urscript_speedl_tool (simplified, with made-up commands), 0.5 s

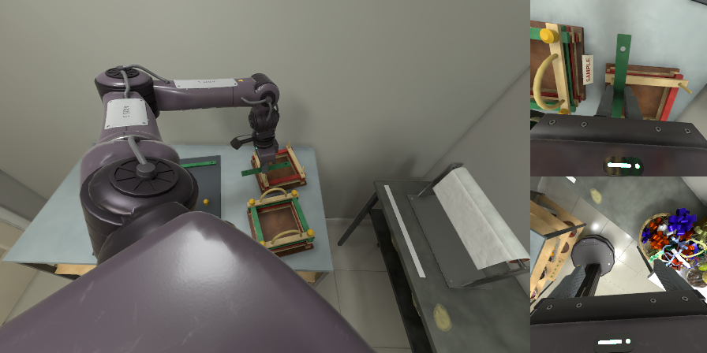R 470 281 -129, 0 100 0, 64 0 -77, 110. L -5 566 482, 0 100 0, -27 0 96, 16. Base. Head 50 52. Camera 696, 0 79 61, 100 0 0

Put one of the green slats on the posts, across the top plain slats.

right: speedl(in_tool([0.001, 0.002, 0.001, 0.00, 0.00, 0.00]), a=5)
right: rq_move(0)
left: speedl(in_tool([-0.128, -0.020, 0.017, 0.01, 0.00, -0.01]), a=5)
left: rq_move(255)
set_base([0.000, 0.000, 0.000])
set_head([0.00, 0.00])
